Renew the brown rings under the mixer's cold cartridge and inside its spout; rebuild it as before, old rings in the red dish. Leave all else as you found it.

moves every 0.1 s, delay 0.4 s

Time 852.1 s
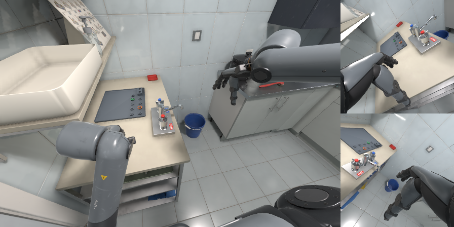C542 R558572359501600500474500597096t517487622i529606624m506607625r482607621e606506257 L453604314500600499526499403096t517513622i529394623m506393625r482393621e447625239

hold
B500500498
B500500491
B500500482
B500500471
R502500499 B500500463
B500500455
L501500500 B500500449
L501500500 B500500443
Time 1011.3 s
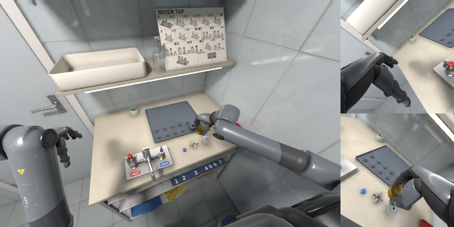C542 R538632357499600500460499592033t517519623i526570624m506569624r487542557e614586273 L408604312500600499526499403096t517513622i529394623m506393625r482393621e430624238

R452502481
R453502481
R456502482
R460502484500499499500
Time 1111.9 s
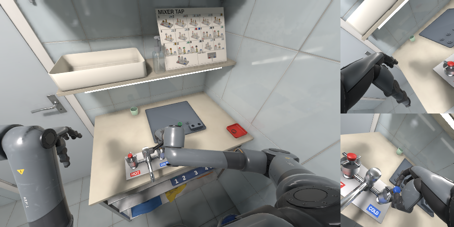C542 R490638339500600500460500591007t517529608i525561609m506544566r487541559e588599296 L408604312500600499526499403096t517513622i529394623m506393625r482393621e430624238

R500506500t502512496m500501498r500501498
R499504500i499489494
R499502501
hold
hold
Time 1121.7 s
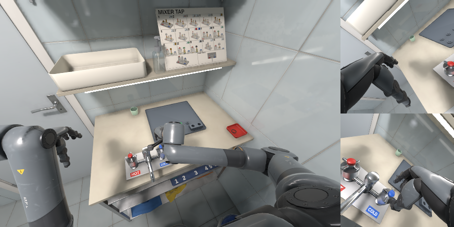C542 R490634340500600500460500592069t514501624i528599626m506575621r487541563e587599297 L408604312500600499526499403096t517513622i529394623m506393625r482393621e430624238

R499499500t500502501i500497501m500495500
R496492499500504500500t500508502i499492502m500489500
R491485497500508500500t500511502i499487501m500489500
R486483495500511500500t500513501i499487500m500488500
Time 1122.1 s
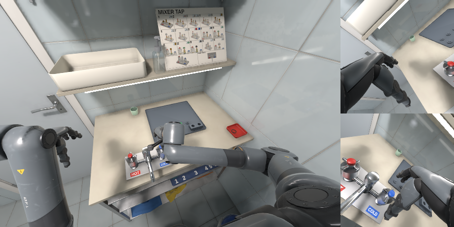C542 R490634340500600500460500592096t516487622i529607623m506605625r487540566e587599297 L408604312500600499526499403096t517513622i529394623m506393625r482393621e430624238

R483486493500514500500i499490500m500488500e470506511
R481491493500515500500i499490500m500488500
R479494493500515500500t500505499i499489500m500495500
R478499492500515499500t500509500i500496500m500495500
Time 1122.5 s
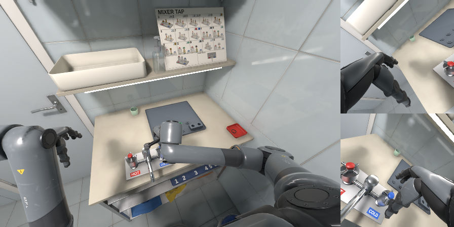C542 R487630339500600500468500595083t516495624i528595625m506594625r487540566e581601299 L408603312500600499526499403096t517513622i529394623m506393625r482393621e430624238

R479503492500515499500t500510500i500496500
R481507493500512500500t500501500
R484509494500509500500t501508499i499492499m500493498r500500498
R491506496500505500500t500503500i500499500m500499500r500500501
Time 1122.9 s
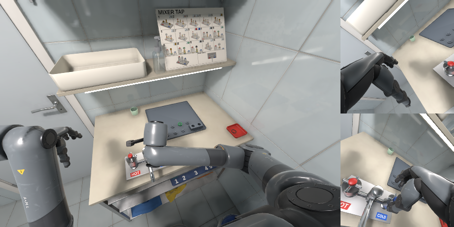C542 R478626336499600500490500600060t517505624i527582625m506582625r487540566e566604303 L408604312500600499526499403096t517513622i529394623m506393625r482393621e430624238

Rt500507500i500497500m500498500r500501500
Rt499500500i500503500m500503501r500500501
Rt500499500
hold
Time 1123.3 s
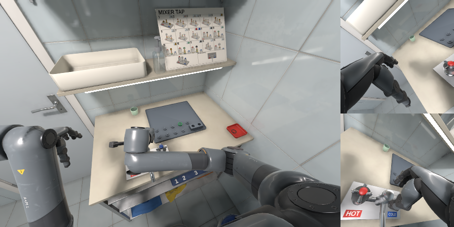C542 R471629333500600500507500600046t517514624i526576624m506576624r487540565e555607302 L408604312500600499526499403096t517513622i529394623m506393625r482393621e431624238

hold
R500506500500506500500
R500512500500512500500
R500514500500514500500
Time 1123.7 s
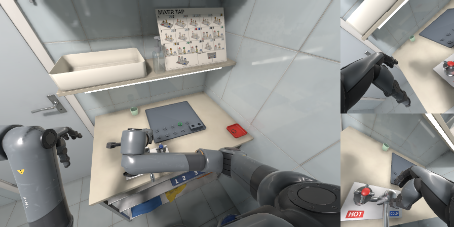C542 R471629333500600500508500600047t517515624i526579625m506579625r487540567e555607302 L408604312500600499526499403096t517513622i529394623m506393625r482393621e430624238

R499513500500514500500e490502498
R498511499500514500500e494486515
R499509500500514500500e498458541
R502507501500514500500e497451542
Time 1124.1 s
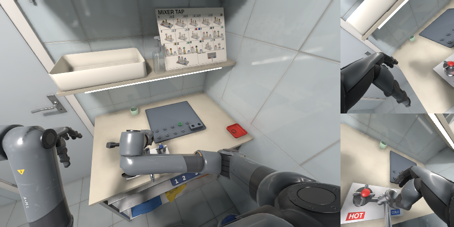C542 R471633333500600500519500598048t517515624i526579625m506579625r487540567e552609299 L408604312500600499526499403096t517513622i529394623m506393625r482393621e430624238

R503504502500514499500e493462528
R501501500499509500500e494480513
hold
R500499499500500500500
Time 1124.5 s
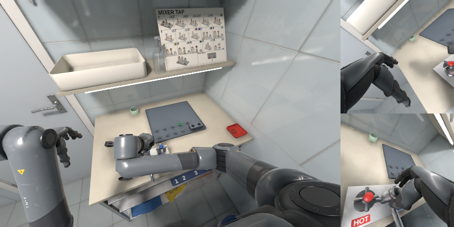C542 R470637333500600501540500592048t517515624i526579625m506579625r487540567e550596312 L408604312500600499526499403096t517513622i529394623m506393625r482393621e431624238

hold
Rt500503500i500497500m500497500
Rt500506500i500495500m500495500
Rm500495500
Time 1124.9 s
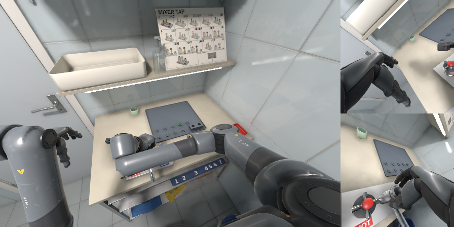C542 R471638333500600500549500587048t517515624i526579625m506579625r487540567e549591315 L408604312500600499526499403096t517513622i529394623m506393625r482393621e431624238

Rt500505500i500495500m500495500
Rt500504500i500495500m500495500
Rt500504500i500495500m500495500
Rt500499500i500495500m500494500
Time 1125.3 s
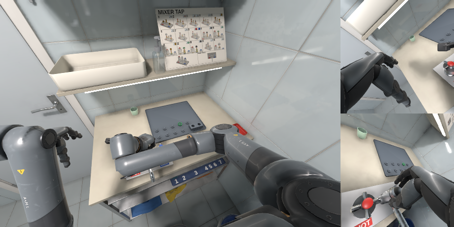C542 R471638333500600500549500587040t517518624i526576625m506575625r487540567e548591315 L408604312500600499526499403096t517513622i529394623m506393625r482393621e431624238

Ri500495500m500497500
Rt500502499i500501500m500499499
Rt501520495i500494498m500492497r500500499
Rt503536488i499486496m500485494r500500497
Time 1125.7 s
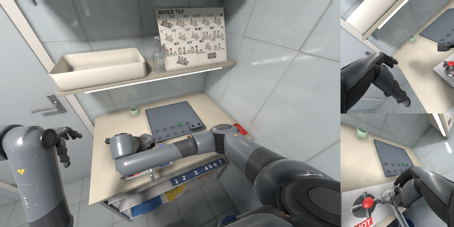C542 R471638333500600500549500587032t517521624i526570625m506570625r487540567e548591315 L408604312500600499526499403096t517513622i529394623m506393625r482393621e431624238

Rt503536487i499483495m500483493
R501500500500499500500t503531490i499485496m500484494r500500497
R501500500500494500500t503534487i499483494m500482492r500500497
R501500500500486500500t504538484i498481493m500480491r500500497
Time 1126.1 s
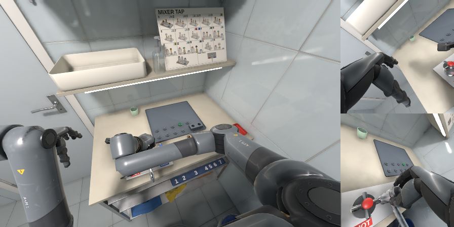C542 R471638333500600500549500587029t517523623i525568624m506568625r487540566e548591315 L408604312500600499526499403096t517513622i529394623m506393625r482393621e431624238

R500500500500469500500t504542481i498479492m500479490r500500497e526482510
R500500500500454500500r500500497
R500500500500446500500e546469508
R500500500500444500500t501542482r500501498
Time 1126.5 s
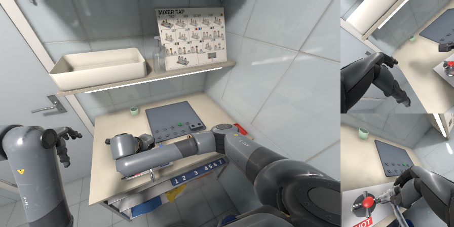C542 R471638333500600500543500590027t519524623i525568624m506568624r487540562e551589316 L408604312500600499526499403096t517513622i529394623m506393625r482393621e431624238

R501500500499445500500e543468500
R501500500499445500500
R502501500500445500500t505542481i498480493r500501499e525464500
R502501500500447501500
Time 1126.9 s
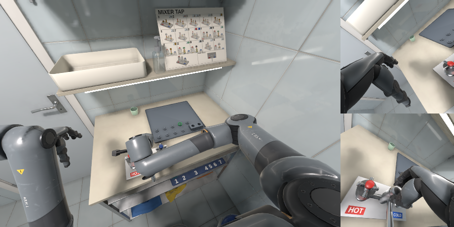C542 R470638333500600500477500597026t518524623i525567624m506568624r487540559e568577319 L408604312500600499526499403096t517513622i529394623m506393625r482393621e430624238

R501501501499458501500
R501500501499469501500e489462508
R501501501499473500500
R501501501500475499500e477465507
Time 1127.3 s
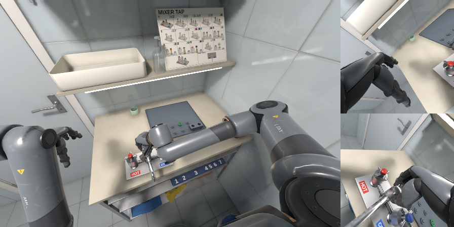C542 R471638332501600500413501549026t516525623i525567624m506569624r487542557e579562320 L408604312500600499526499403096t517513622i529394623m506393625r482393621e430624238

R501501502500476500500e484482504
R501501501500475500500e491506503
R500500501500474500500e498524502
R500500500499474500500e497532501
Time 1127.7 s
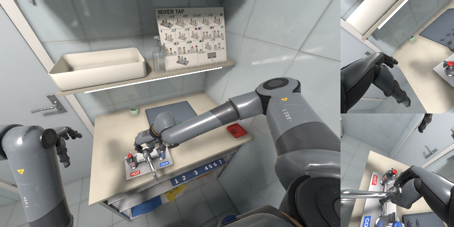C542 R471638332500600500400500503026t516525623i525567624m506568624r487542557e572546323 L408603312500600499526499403096t517513622i529394623m506393625r482393621e430624238

R500500500499468500500e491537501
R500500500500457500500
R500500501500449500500
R499499501500445500500
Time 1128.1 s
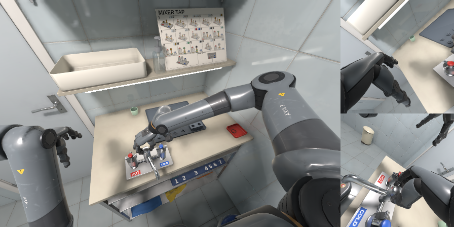C542 R471638333500600500406500466027t516525623i525567624m506568624r487542557e570553324 L408604312500600500526500403096t517513622i529394623m506393625r482393621e430624238

R499499500499455500500e458508502
R499499500499477499500
R499499499500493499500
hold
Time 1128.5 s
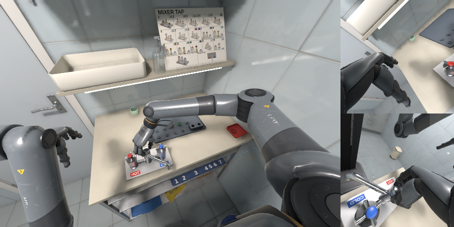C542 R471638333500600500446500416026t516525623i525567624m506568624r487542557e557564325 L408604312500600499526499403096t517513622i529394623m506393625r482393621e430624238

hold
Re501505499
Re503520496
R499499499e504532492
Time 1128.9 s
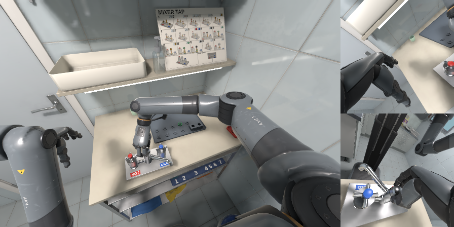C542 R471638333500600500475500403027t516525623i525567624m506568624r487542557e551564325 L408604312500600499526499403096t517513622i529394623m506393625r482393621e430624238

Re503536489
R498499499e500537487
Re496537485
R498499500e493536482
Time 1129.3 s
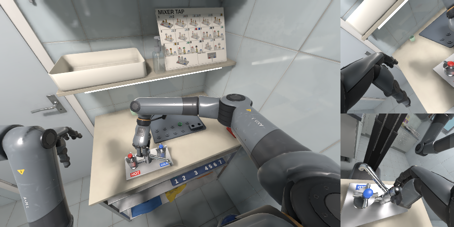C542 R471638333500600500475500403027t516525623i525567624m506568624r487542557e552572323 L408604312500600499526499403096t517513622i529394623m506393625r482393621e430624238

R498498500501500501500e490534481
Re487532479
Re487525482
hold
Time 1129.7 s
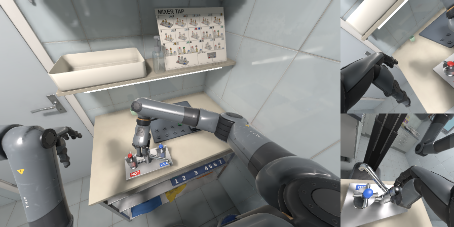C542 R471638333500600499475500403027t516525623i525567624m506568624r487542557e550587317 L408603312500600499526499403096t517513622i529394623m506393625r482393621e430624238

Rt506541481m500478490r500501499
hold
hold
R499499501t504529490i499486496m500485494
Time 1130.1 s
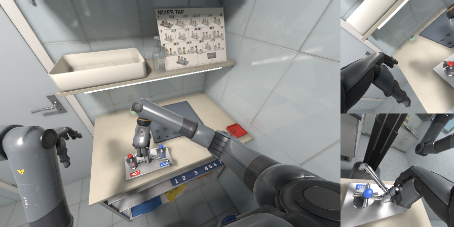C542 R471638333500600500475500403027t516525623i525567624m506568624r487542557e546597310 L408604312500600499526499403096t517513622i529394623m506393625r482393621e430624238

R499499501500501500500t501507499i500497499m500496499e502496503
R499499501500502500500t500499500i500501500m500501500e504494505
R499499501500503500500t500499500i500501500m500501500e505494505
R499499501500505500500t500499500i500501500m500501500e506496503
R499500500500510500500t500498500i500502500m500502500e511497503
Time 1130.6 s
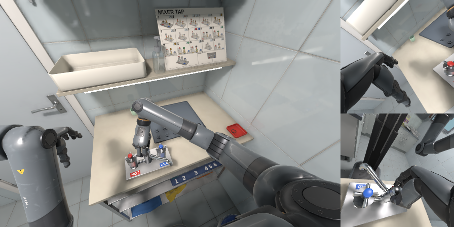C542 R471638333500600500475500403028t517524623i525568624m506569625r486543556e547597311 L408604312500600499526499403096t517513622i529394623m506393625r482393621e430624238

R500500499500527500500t500493500i501506500m500506500r500499503
R500500500500545500500t500492500i501510500m500508500r500498506e538515486
R501500499499553500500t500495500m500505500r500498507
R501500499499555501500t500499500i500502500r500498506
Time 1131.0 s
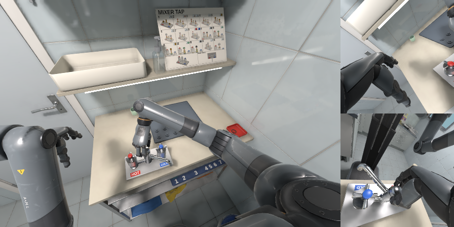C542 R471638333500600500466500406033t517521624i526571624m506571625r486543556e550595312 L408604312500600499526499403096t517513622i529394623m506393625r482393621e430624238

R500500499500555501500i500498500r500499505
R499500499500555500500m500499500e521525466
R498500500500555500500
R498500500500555500500
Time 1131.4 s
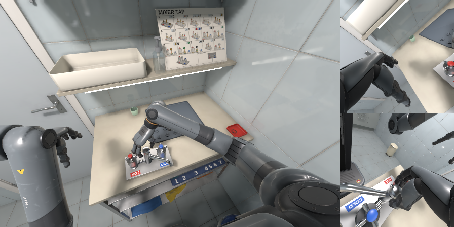C542 R471638333500600500412500453048t517515624i527580624m506578625r487540563e566603304 L408604312500600499526499403096t517513622i529394623m506393625r482393621e430624238

R499500500501555500500e485528463
R499500500501555500500
R499500500500556500500
R499501500500556499500
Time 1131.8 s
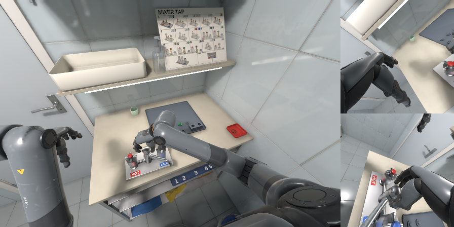C542 R471638333500600499406501533046t517515624i526578624m506577625r487540566e571613290 L408604312500600499526499403096t517513622i529394623m506393625r482393621e430624238

R499501500500555499500e462504497
R500500500500555499500e464495512
R501500502500555499500
R500500501500551498500
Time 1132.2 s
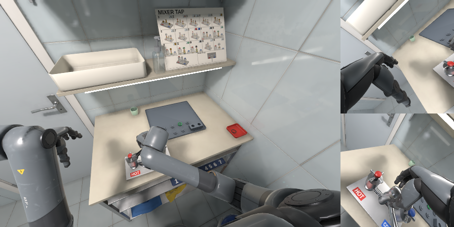C542 R471638333499600499461501592045t517515624i526578624m506577625r487540566e557622277 L408604312500600499526499403096t517513622i529394623m506393625r482393621e430624238

R499500498500532498500
R499499498500512499500
hold
R502500500500500499500
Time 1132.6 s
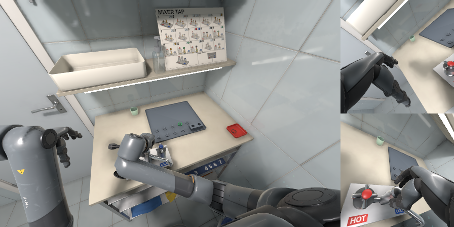C542 R471638333499600500540501592045t517515624i526578624m506577625r487540566e538621277 L408604312500600499526499403096t517513622i529394623m506393625r482393621e430624238

Rt500503500i500498500m500497500
Rt500505500i500495500m500494500
R499500500500499500500
Rt500504500i500495500m500494500
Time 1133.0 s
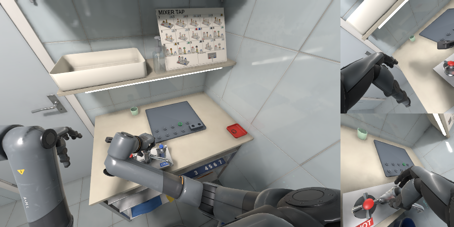C542 R471638333500600500549500587045t517515624i526578624m506577625r487540566e535621276 L408604312500600499526499403096t517513622i529394623m506393625r482393621e430624238

R501500500500498500500t500504500i500496500m500494500
R501500500500498500500t500504500i500496500m500494500
R500500500500497500500t500499500i500496500m500499499
R500500499500496500500i500496500
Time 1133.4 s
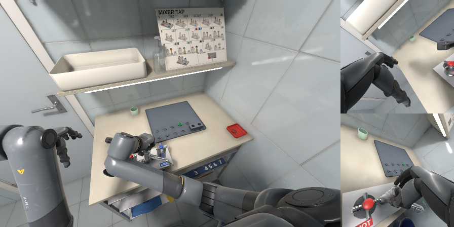C542 R471638333500600500548500588035t517520624i526573624m506571625r487540566e536621277 L408604312500600499526499403096t517513622i529394623m506393625r482393621e431624238

R500500499500491500500i500496500
R500500500500473500500t500502500i500501500
R500500499500455500500t500509499i500497499m500496499r500500499e546501511
R501499499500447500500t500514497i500495498m500494498r500500497
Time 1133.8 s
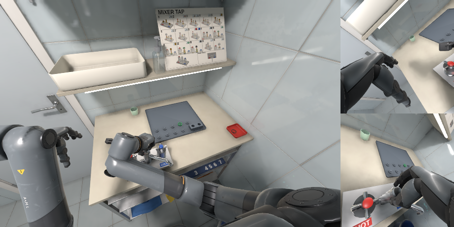C542 R471638333500600500544500590032t517520624i525568625m506569625r487540566e537621277 L408604312500600499526499403096t517513622i529394623m506393625r482393621e431624238

R502499499500445500500t500518496i499493498m500492497
R502499500500445501500t500519495i499492498m500490497r500500497e550487517
R502499500500445501500t500520495i499491498m500489497r500500497
R502499501500445500500t500522494i499490497m500489496r500500497
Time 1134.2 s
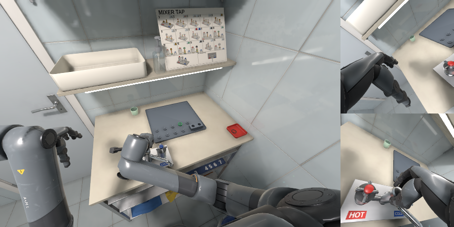C542 R470638333501600500488500599029t518522624i525567624m506568624r487540565e553621281 L408604312500600499526499403096t517513622i529394623m506393625r482393621e431624238

R502499501500445500500m500488496r500500497
R502499502500445501500r500500497
R502499502500445501500
R502499503500446500500
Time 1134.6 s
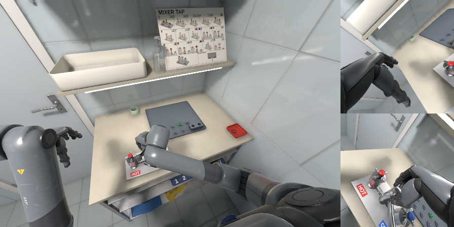C542 R470638332501600500419501558027t518523623i525566624m506568624r487540561e571613290 L408604312500600499526499403096t517513622i529394623m506393625r482393621e431624239

R501499503500445500500r500501499e477475531
R501499504499445500500
R500499504499445500500
R500499504500445500500r500501499
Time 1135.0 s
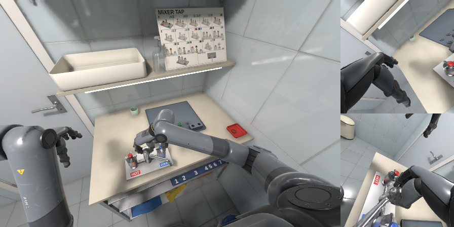C542 R471638332501600501402501480027t518523623i525566624m506568624r487540558e574599304 L408604312500600500526500403096t517513622i529394623m506393625r482393621e430624239

R499499503500449500500
R499499503500468500500
R498499502500488500500
hold
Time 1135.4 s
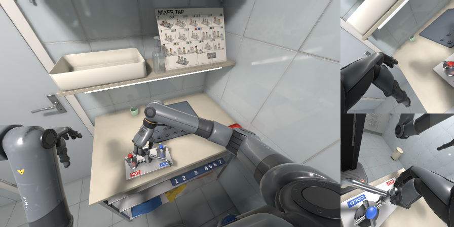C542 R471638332500600500448500414027t518524623i525566624m506568624r487541557e558591315 L408604312500600500526500403096t517513622i529394623m506393625r482393621e430624238

R498499502
R498499502t499516496i499492498m500491497r500501500
R499499501t500505499i500497499m500497499
R500500500t500499500i500501500m500501500r500499500
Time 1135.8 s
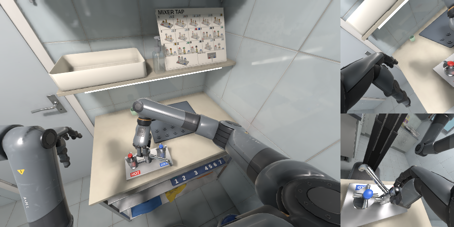C542 R471638333500600500475500403027t518524623i525566624m506568625r487542557e551588317 L408604312500600499526499403096t517513622i529394623m506393625r482393621e430624238

R500500500500502499500t500499500i500501500m500501500r500499500
R499500501500503499500t500499500i500502500m500502500
R499500501500504500500t500498500i500502500m500502500
R500500500500509500500t500495500i501506500m500506500r500500502
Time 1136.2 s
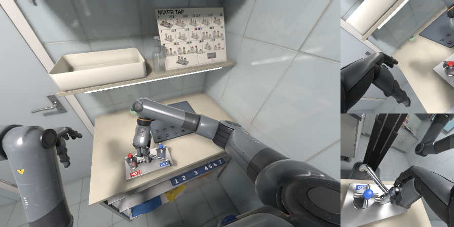C542 R472638332500600500475500403030t518522624i525567624m506569625r486542557e551588317 L408604312500600499526499403096t517513622i529394623m506393625r482393621e430624238

R500500499500527500500t499494500i501509500m500507500r500499505
R500500499500546500500t499496500i501507500m500505500r500499505
R501500499500554500500r500499506
R501499499500555501500r500500505
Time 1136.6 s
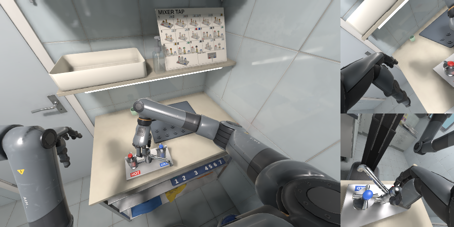C542 R472638333500600500467500406036t518520624i526571624m506573625r487542557e553589316 L408604312500600499526499403096t517513622i529394623m506393625r482393621e431624238

R499499500500555501500
R498500499500555500500r500500502e525521472
R498500499500555500500
R498500500500555501500e500531467
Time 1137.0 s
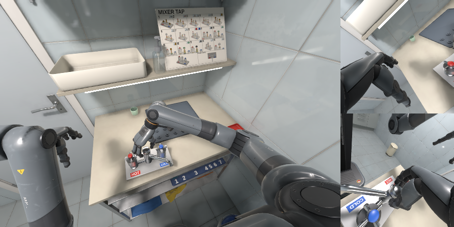C542 R471638332501600500411501453045t517516624i526578624m506578625r487540565e570596308 L408604312500600499526499403096t517513622i529394623m506393625r482393621e430624238

R498500500501555501500
R499500500501555500500
R499499501501556500500
R498500501500556500500
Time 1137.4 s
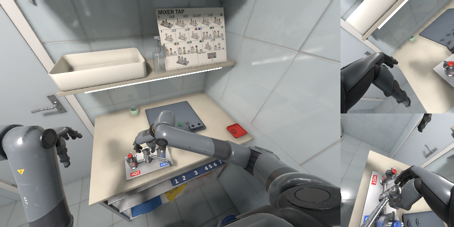C542 R471638333500600499406501533046t517515624i526578624m506578625r487540566e576606296 L408604312500600499526499403096t517513622i529394623m506393625r482393621e430624238

R498500501500555499500
R499500500500555499500
R500500500500554499500e445503489
R500499500500551499500e445499486
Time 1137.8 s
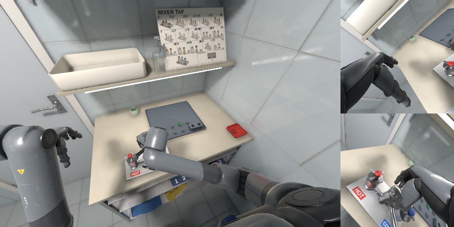C542 R471638333499600499461500592046t517515624i526578624m506578625r487540566e562618285 L408604312500600499526499403096t517513622i529394623m506393625r482393621e430624238

R499499500501533499500
R499500498500512498500
R501500499500502499500
hold
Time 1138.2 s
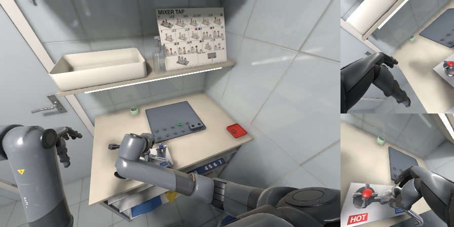C542 R471638333499600500539501592046t517515624i526578624m506578625r487540566e539621278 L408604312500600499526499403096t517513622i529394623m506393625r482393621e431624238

Rt500502500i500499501m500497500
Rt500505500i500496501m500495500
Ri500495500m500495500
R500500500500499500500t500505500i499494500m500495500
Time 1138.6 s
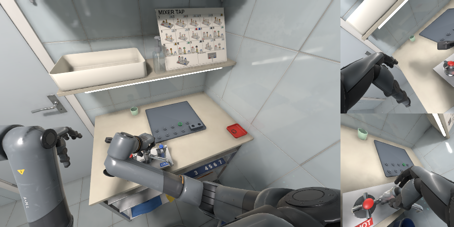C542 R471638333500600500549500587046t517515624i526578624m506578625r487540566e535620277 L408604312500600499526499403096t517513622i529394623m506393625r482393621e430624238

Rt499504500i499494500m500494500
R500500500500498500500t499504500i499495500m500495500
R500500500500497500500t500499500i499494500m500494500
R500500500500496500500i499494500m500500499
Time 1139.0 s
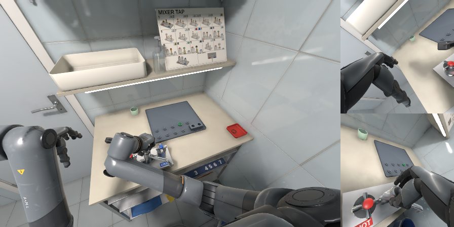C542 R471638333500600500548500588036t517520624i526573625m506572625r487540566e536620277 L408604312500600499526499403096t517513622i529394623m506393625r482393621e431624238

R500500500500492500500i499494500
R500500499500475500500t500510498i500497498m500495498r500500499
R501500499500457500500t501518496i500494497m500491497r500500497
R501500498500447500500t501522495i499492497m500490497
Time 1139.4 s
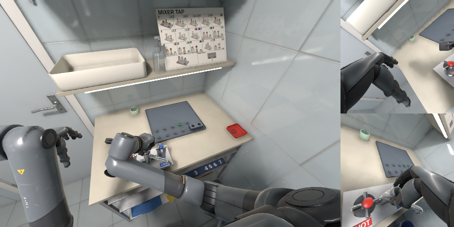C542 R471638333500600500544500590031t517520624i525567625m506568625r487540566e537621277 L408604312500600499526499403096t517513622i529394623m506393625r482393621e431624238

R502500499500445500500t500522495i499490498m500489497r500500497
R502500499500445500500t500524494i499489497m500488496r500500497e550487516
R503500500501445500500r500500497
R503500500500445500500t500523493r500500497
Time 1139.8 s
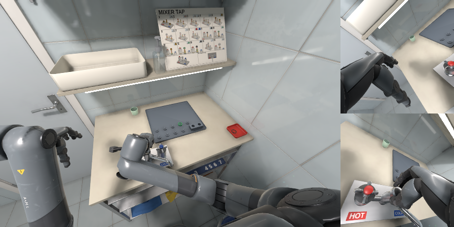C542 R470638333500600500490500600027t518523623i525566624m506568624r487540564e553621280 L408604312500600499526499403096t517513622i529394623m506393625r482393621e431624238

R503500501500445500500r500500497
R503500501500445501500
R503500502500445501500r500501498
R503501502499445500500e492471534
